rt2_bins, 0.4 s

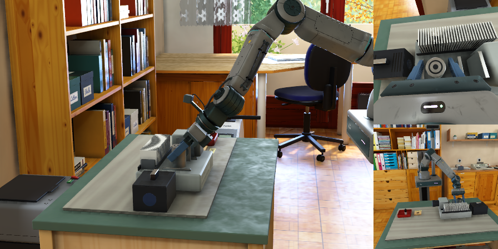R 731 222 844, 70 -8 -71, -12 -99 0, 63. Camera 578 1829 1317, 7 -97 -23, -100 -7 -1

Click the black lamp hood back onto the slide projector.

0 122 131 155 128 128 128 103
